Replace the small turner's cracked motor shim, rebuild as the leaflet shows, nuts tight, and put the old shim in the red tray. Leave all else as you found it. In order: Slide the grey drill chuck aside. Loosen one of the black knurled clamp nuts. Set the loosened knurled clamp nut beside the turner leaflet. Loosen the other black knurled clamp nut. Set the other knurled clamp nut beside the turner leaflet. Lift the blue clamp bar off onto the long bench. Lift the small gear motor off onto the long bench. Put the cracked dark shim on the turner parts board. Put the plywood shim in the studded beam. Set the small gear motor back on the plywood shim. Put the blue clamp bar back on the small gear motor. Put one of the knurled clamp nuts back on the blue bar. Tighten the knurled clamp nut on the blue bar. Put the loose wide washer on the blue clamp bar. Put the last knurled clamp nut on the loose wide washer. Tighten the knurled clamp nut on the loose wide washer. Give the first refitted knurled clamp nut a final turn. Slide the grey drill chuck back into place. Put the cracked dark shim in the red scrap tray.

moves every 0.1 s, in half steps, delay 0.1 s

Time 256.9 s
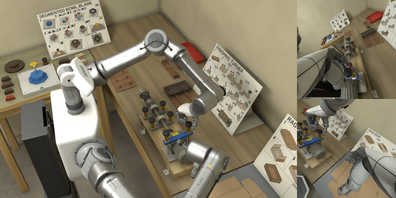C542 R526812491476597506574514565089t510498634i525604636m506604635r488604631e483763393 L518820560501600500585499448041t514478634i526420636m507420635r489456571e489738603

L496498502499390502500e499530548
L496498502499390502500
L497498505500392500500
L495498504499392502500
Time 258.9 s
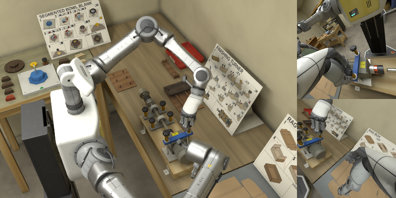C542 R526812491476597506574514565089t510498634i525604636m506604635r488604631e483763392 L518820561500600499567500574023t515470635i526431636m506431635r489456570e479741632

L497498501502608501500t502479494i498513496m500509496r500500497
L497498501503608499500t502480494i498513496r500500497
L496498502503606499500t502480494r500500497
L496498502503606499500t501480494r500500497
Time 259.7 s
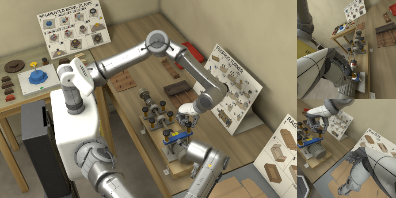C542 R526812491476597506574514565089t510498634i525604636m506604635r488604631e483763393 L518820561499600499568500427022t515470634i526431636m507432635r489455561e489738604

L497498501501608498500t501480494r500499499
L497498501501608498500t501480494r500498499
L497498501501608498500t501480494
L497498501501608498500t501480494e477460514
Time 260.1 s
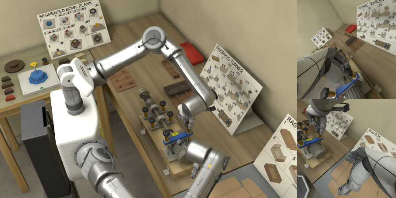C542 R526812491476597506574514565089t510498634i525604636m506604635r488604631e483763393 L518820561499600500497500400022t515470634i526431636m507432635r489453560e486730601

L497498501498608499500t501480494
L497498501498606499500t501480494
L497498501498606499500t501480494e468474556
L497498501498608499500t501480494
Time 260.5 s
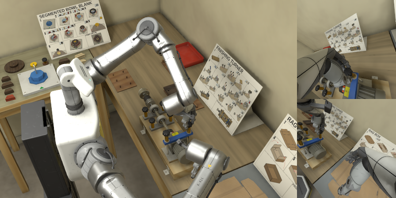C542 R526811491476597506574514565089t510498634i525604636m506604635r488604631e483763393 L518820561500600500428500431022t515470634i526431636m507432635r489453560e479723610

L497498501498608499500t501480494
L497498501498606499500t501480494
L496498500498606499500t501480494e452510593
L496498500500606500500t501480494
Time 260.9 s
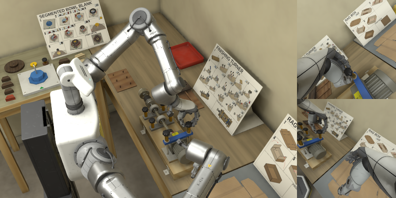C542 R526812491476597506574514565089t510498634i525604636m506604635r488604631e483763393 L518820561500600500400500492022t515470634i526431636m507432635r489453560e471723629

L494498501498598499500t501480494
L496498502497560501500t501480494
Lt501480494
L496498500497502501500t501480494
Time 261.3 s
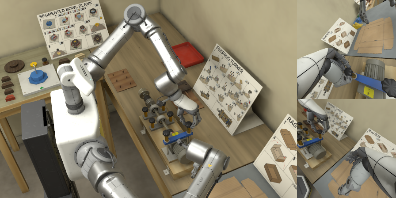C542 R526812491476597506574514565089t510498634i525604636m506604635r488604631e483763392 L518820561500600501407500538022t515470634i527431636m507432635r489453560e465726639

Lt501480494
Lt501482495i498512497m500507498
Lt501486496i498509497m500505498
L496498500500502500500t500496499i499503499m500502499
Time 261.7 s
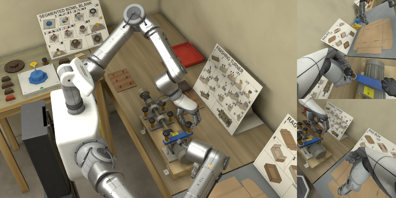C542 R526812491476597506574514565089t510498634i525604636m506604635r488604631e483763392 L518820561500600500407500537023t515470634i527431636m507431635r489453560e465726640

L497498501500506500500t500501500i500500499m500500499
L497498501500506500500
Lt500501500i500499500m500499500
L494498501499494502500m500499500
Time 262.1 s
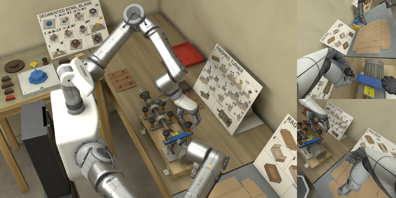C542 R526812491476597506574514565089t510498634i525604636m506604635r488604631e483763392 L518820561500600500409500541026t515472634i527429636m507430635r489453560e464726640

L494498501499482502500t500503500i500497500m500497500
L497498501500464500500t499506500i499491500m500492500r500502504
L497498501500446500500t499506500i499490499m500490500r500501505e525484455
L497498501500422500500t500503500i499495500m500494501r500501506
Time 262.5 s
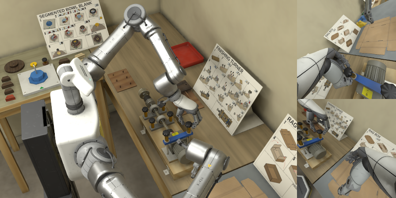C542 R526811491476597506574514565089t510498634i525604636m506604635r488604631e483763392 L518820561499600499402499518039t514477634i526421636m507422635r489454563e467724636

L498498499501402498500r500501506
L498500499503392499500m500501500e553492399
L499500502503392499500i500501500r500502504
L498498503503392499500
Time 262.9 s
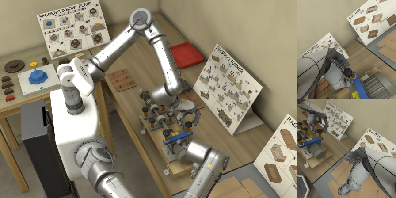C542 R526812490476597506574515565089t510498634i525604636m506604635r488604631e483763393 L518820561500600499415499447041t514478634i525420636m507421635r489456570e476722618

L496498502503392499500e542516416
L496500502502392501500
L497500501502392501500
L497500501501392503500
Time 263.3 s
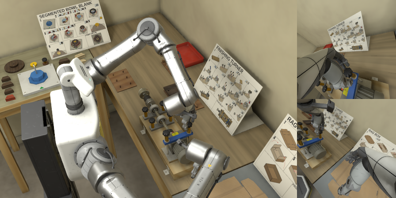C542 R526812491476597506574514565089t510498634i525604636m506604635r488604631e483763393 L518820561501600499477499403041t514478634i525421636m507421635r489457571e483727604

L497500501501392503500e526542469
L498500503502392501500
L497498501500392500500
L496498502499392502500
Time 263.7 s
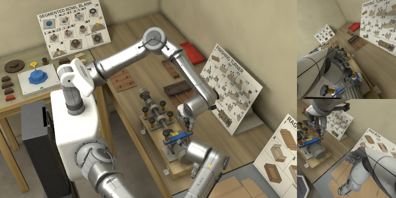C542 R526812491476597506574514565089t510498634i525604636m506604635r488604631e483763393 L518820560501600500560500420041t514478634i525421636m507421635r489457571e488735601

L498500503499392502500
L498500503500392500500e504534535
L498500503498392499500
L496498502497392501500
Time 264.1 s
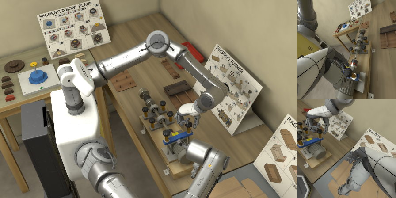C542 R526812491476597506574514565089t510498634i525604636m506604635r488604631e483763393 L518820560501600501597500475041t514478634i525421636m507421635r489457571e488741609

L498498503497392501500
L498500503497392501500e473504575
L498500503498392499500
L498498503498392499500
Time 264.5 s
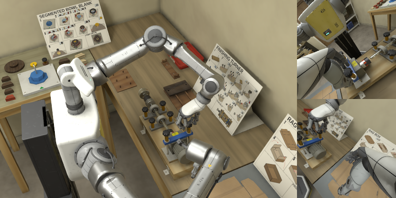C542 R526812491476597506574514565089t510498634i525604636m506604635r488604631e483763392 L518820561500600501586499550041t514478634i525421636m507421635r489457571e483742624

L496498502496390500500
L496496502496390500500
L498496503497400498500t500498500i500503500m500502500
L498496503497438498500t501495500i500506500m500505500
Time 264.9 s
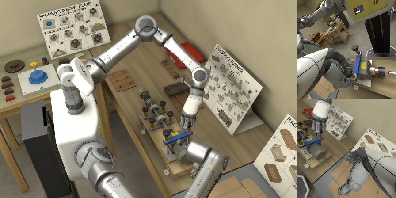C542 R526811491476597506574514565089t510498634i525604636m506604635r488604631e483763392 L518820561500600501528499596040t514477634i525421636m507421635r489457571e472737639

L497498501498476499500t501495500i500506500m500505500
L500500500498494499500t501495500i500506500m500505500
L500500500498498499500t501496500i500506500m500505500
L496498502498502499500t500501500i500506500m500505500
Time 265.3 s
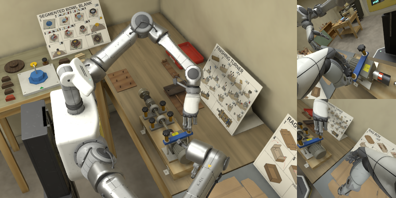C542 R526812491476597506574514565089t510498634i525604636m506604635r488604631e483763392 L518820561500600500517500599027t515473634i526430636m507429635r489457571e470737641

L496498502498512499500i500507500m500505500
L496498502500532500500t500499500i500503499m500501500
L498500503500554500500t501490498i499506498m500503498r500500499e534518467
L499500502500578500500t502482496i498509497m500506497r500500497
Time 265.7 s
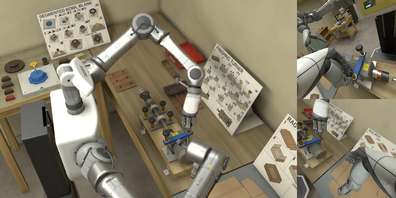C542 R526811491476597506574514565089t510498634i525604636m506604635r488604631e483763392 L518820561500600500538500593025t515472634i526431636m507430635r489457571e473739638

L497500501500596500500t502479494i498512496m500509496
L497498501502606501500t501481495i498513496r500500497
L497498501503608499500t501481495m499510497r500500497
L497498501503608499500t501481495i498513496r500500497
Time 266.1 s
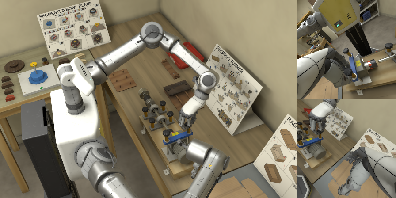C542 R526812491476597506574514565089t510498634i525604636m506604635r488604631e483763392 L518820561500600499590500544023t515470634i526431636m507431635r489457567e484743624

L497498501503608499500t501480495r500500497e535498409
L497498501503608499500t501480494m500509496r500499497
L497500501503608499500t501480494r500499497
L497500501503608499500t501480494
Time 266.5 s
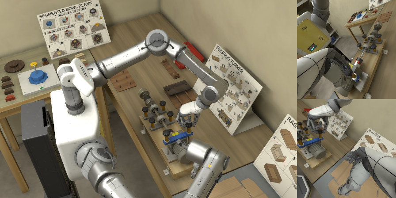C542 R526812491476597506574514565089t510498634i525604636m506604635r488604631e483763393 L518820561500600499591500459023t515471634i526432636m506432635r489456562e489742609

L497498501503608499500t501480494r500499498e502470447
L497498501501608498500t501480494m500508497
L497498501501608498500t501480494r500499499
L497498501501608498500t501480494r500498499
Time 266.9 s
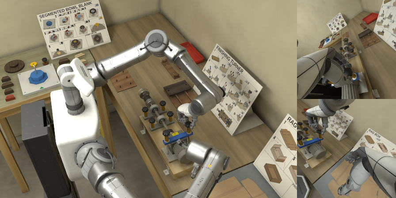C542 R526812491476597506574514565089t510498634i525604636m506604635r488604631e483763393 L518820561499600499545500411023t515471634i526432636m507432635r489455561e488735602

L497498501501608498500t501480494e482458498
L497498501501608498500t500480494
L497498501501608498500t500480494
L497498501500608500500t500480494
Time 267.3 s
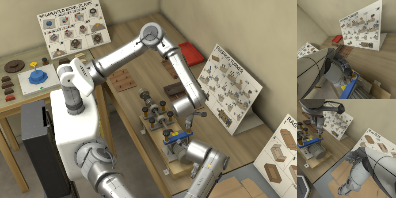C542 R526812491476597506574514565089t510498634i525604636m506604635r488604631e483763393 L518820561500600500469500405023t515471634i526432636m507432635r489453560e483727605

L497498501498608499500t500480494e467474557
L497498501498608499500t500480494
L497498501498608499500t500480494
L496498500498608499500t500480494
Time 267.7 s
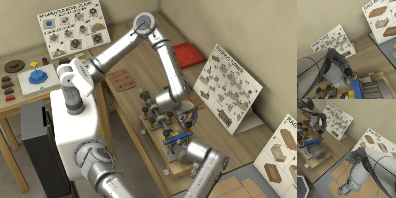C542 R526812491476597506574514565089t510498634i525604636m506604635r488604631e483763393 L518821561499600501407500463023t515471634i526432636m507432635r489453560e476723619

L494498501498608499500t500480494e449510598
L494498501497608501500t500480494
L494498501497598501500t500480494
L496498502497560498500t500480494
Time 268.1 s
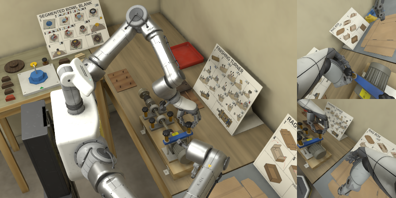C542 R526812491476597506574514565089t510498634i525604636m506604635r488604631e483763392 L518821561500600501406499533023t515470634i526432636m507432635r489453560e466726638

L496498502497522498500t500480494e490506517
Lt500480494
Lt500480494
Lt499486496i499509497m500506497
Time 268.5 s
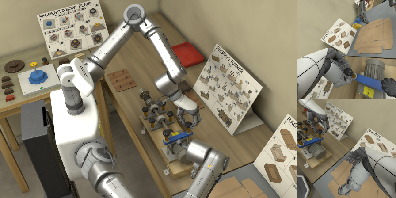C542 R526812490476597506574514565089t510498634i525604636m506604635r488604631e483763392 L518821561500600500407500537023t515471634i526432636m507432635r489453560e465726640

L496498502499504502500t500496499i500503499m500502499
L497498501500508500500t500501500i500499500m500499500
hold
Lt500501500i499499500m500499500
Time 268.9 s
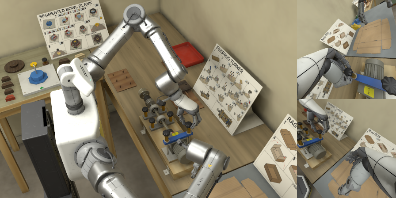C542 R526812491476597506574514565089t510498634i525604636m506604635r488604631e483763393 L518820561500600500408500540026t515472634i526430636m507430635r489453560e465726640

L494498501500494500500m500499500
L494500501499484502500t500503500i500497500m500497500
L497500501500464500500t499506500i500491499m500492500r500502504
L497498501500446500500t499506500i500490499m500490500r500501505
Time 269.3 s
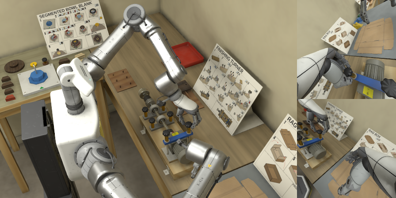C542 R526812491476597506574514565089t510498634i525604636m506604635r488604631e483763392 L518821561499600500403499523037t514476634i526423636m507424635r489454562e466726638

L498498499500422500500t500503500i500494500m500494500r500501506
L498498499501402498500i500499500m500499500r500501506e549484413
L497498501503392499500r500501505
L497498501503392499500r500501504
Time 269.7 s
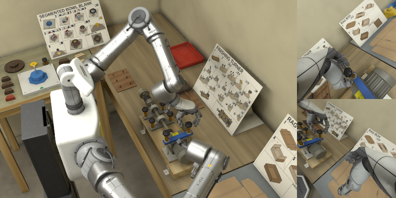C542 R526812491476597506574514565089t510498634i525604636m506604635r488604631e483763393 L518821561499600499407499464042t514478634i526420635m507421635r489456569e474723623

L497498501503392499500i500501500r500501502e546506406
L497500501503392499500
L497498501502392501500
L497500501502392501500
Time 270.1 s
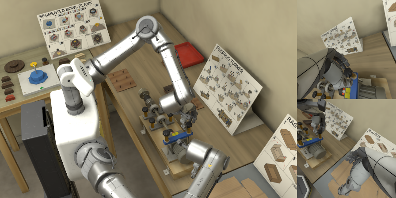C542 R526812491476597506574514565089t510498634i525604636m506604635r488604631e483763393 L518820561500600499459499409041t514478634i526421635m507421635r489456571e482726607

L496500502502392501500e530536455
L496500502502392501500
L499498502500392500500
L497500501499392502500
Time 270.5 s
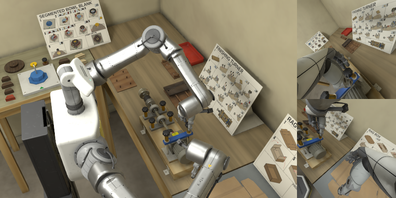C542 R526812491476597506574514565089t510498634i525604636m506604635r488604631e483763393 L518820561501600500535500406041t514478634i526421635m507421635r489457571e487733601

L498500503499392502500
L498500503499392502500e510540522
L496500502500392500500
L497498501500392500500
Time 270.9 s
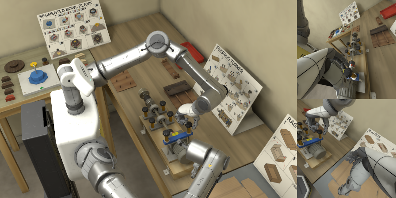C542 R526812491476597506574514565089t510498634i525604636m506604635r488604631e483763393 L518821561500600501594500466041t514478634i526421635m507421635r489457571e489741606

L497498501498392499500
L498498503497392501500
L497498505497392501500e473508579
L498498503498392499500
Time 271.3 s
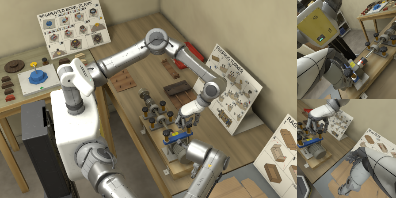C542 R526811491476597506574514565089t510498634i525604636m506604635r488604631e483763392 L518821561500600501591500542041t514478634i526421635m507421635r489457571e485744620

L499498502497392498500
L497498501497392498500
L496498502496390500500e443478573
L498496503496400500500t500498500i500502500m500502500
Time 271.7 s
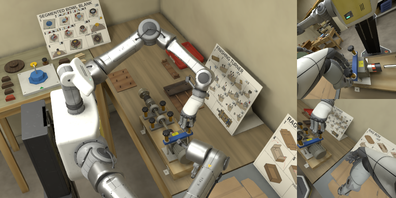C542 R526812491476597506574514565089t510498634i525604636m506604635r488604631e483763392 L518821561499600501536499593041t514478634i526421635m507421635r489457571e475740637

L498496503497436498500t501495500i500505500m500505500
L497498501497474498500i500505500m500505500
L499500502498494499500t501496500i500505500m500505500
L499498502t501496500i500505500m500505500
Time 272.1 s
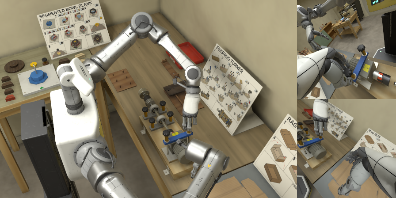C542 R526812491476597506574514565089t510498634i525604636m506604635r488604631e483763392 L518821561500600500517500599030t515473634i526427635m507427635r489457571e470737641

L499498502500502500500t501496500i500505500m500505500
L497498501498512499500t500501500i500505500m500505500
L496498502498532499500t500499500i500501500m500501500
L496498502500554500500t501491498i499504499m500503498r500500499
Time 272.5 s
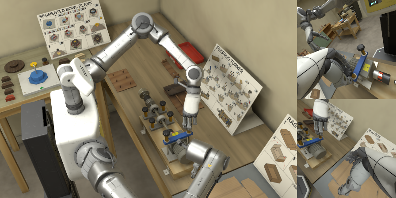C542 R526811491476597506574514565089t510498634i525604636m506604635r488604631e483763392 L518820561500600500527500596027t515473634i526431636m507430636r489457571e472739640

L499500502500578500500t502483496i498507498m500507497r500500497
L497500501500596500500t502481495i498509497m500509496r500500497
L497498501503606499500t502481494i499510496m500510496r500500497
L497498501503608499500t501481494r500500497e555514407
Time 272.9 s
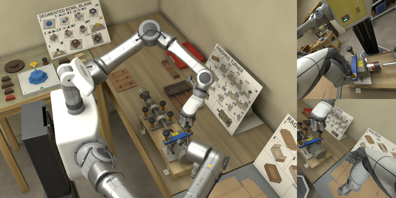C542 R526812491476597506574515565089t510498634i525604636m506604635r488604631e483763392 L518821561500600499585500552023t515470634i526431635m507430635r489456567e481744629

L496498500503608499500t501482495r500500497
L496498500502608501500t501482495r500500497
L497498501503608499500t501481495i498510498r500499497e528492416
L497498501503608499500t501481495m499509497r500499497
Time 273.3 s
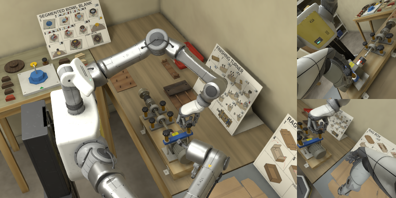C542 R526812491476597506574515565089t510498634i525604636m506604635r488604631e483763393 L518821561500600499599500487023t515470634i526431635m507431635r489456564e488744612

L494498501503608499500t501482495
L496498502503608499500t501481495i498510497r500499498e502470447
L497498501503608499500t501481494m500508497
L497498501501608498500t501481494r500499499
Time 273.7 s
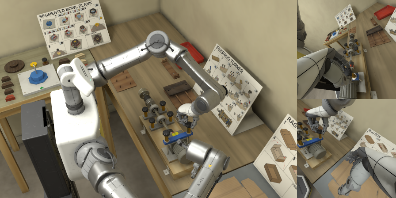C542 R526812491476597506574514565089t510498634i525604636m506604635r488604631e483763393 L518821561500600499562500421023t515470634i525431635m506431635r489455561e489738603

L497498501501608498500t501481494r499499499
L496498502501608498500t501481495e481458500
L497498501501608498500t501481495
L497498501501608498500t501481495
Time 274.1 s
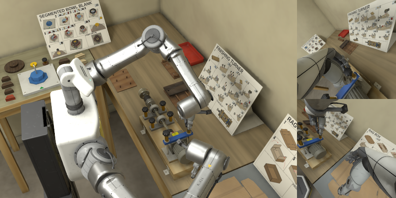C542 R526812491476597506574514565089t510498634i525604636m506604635r488604631e483763393 L518821561500600500488500401023t515470634i525431635m507431635r488454560e485729603

L496498502500608500500t501481495
L496498502500608500500t501481495e469474558
L496498502498606499500t501481494
L496498502498606499500t501481494i499509497
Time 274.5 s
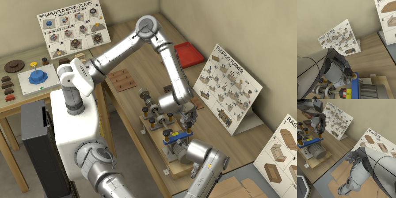C542 R526811491476597506574514565089t510498634i525604636m506604635r488604631e483763393 L518821561500600500422500438023t515470634i525431635m507431635r488454560e478724615

L496498502498608499500t501481494e454502594
L496498502498608499500t501481494
L496498502498608499500t500481495
L496498502497598501500t500481495
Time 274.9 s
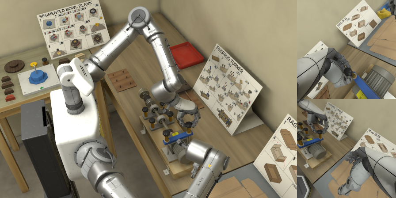C542 R526812491476597506574514565089t510498634i525604636m506604635r488604631e483763393 L518821561500600501402500520023t515470634i526431635m507431635r488454560e469725634

L497498501497560501500t500481495
Lt500482495i498510497
L497498501t500482495
Lt500482495
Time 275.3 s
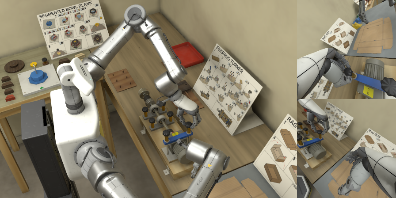C542 R526812491476597506574514565089t510498634i525604636m506604635r488604631e483763392 L518821561500600501407500537023t515470634i525431635m507431635r488454560e465727640

L497498501498500499500t500487497i499507498m500506498
L497498501498504499500t500496499i500502499m500502499
L497498501500508500500t500501500i500499500m500499500
L497498501500508500500e497500501
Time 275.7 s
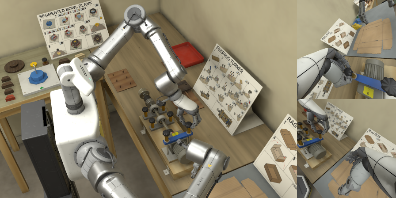C542 R526812491476597506574514565089t510498634i525604636m506604635r488604631e483763392 L518821561500600500408500539025t515471634i526429635m507430635r488454560e465728641

Li500499500m500499500e499498497
L496498502500492500500t500501500i500499500m500499500
L496500502500480500500t500503500i500497500m500496500
L497500501500464500500t499507500i500493500m500492500r500501504
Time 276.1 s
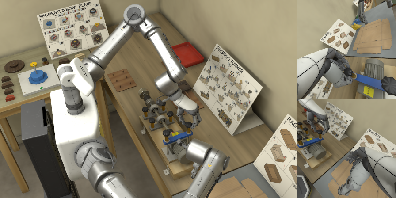C542 R526811491476597506574514565089t510498634i525604636m506604635r488604631e483763392 L518821561500600500406500535029t515473634i526428635m507428635r488454560e465727640

L497498501500446500500t499505500r501503507
L497498501500420500500r501503507e539484432
L497498501500398500500r500501506
L498498499503388499500i500499500r500500504
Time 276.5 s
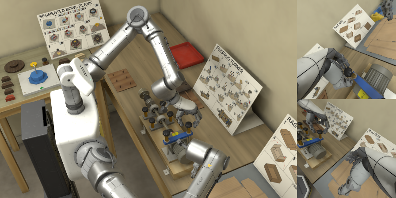C542 R526812491476597506574514565089t510498634i525604636m506604635r488604631e483763392 L518821561499600499402499481040t514478634i526421635m507421635r489457568e472724628

L498498499503384499500e554502392
L497498501503384499500
L496500502502386501500r500500501
L496500502502386501500
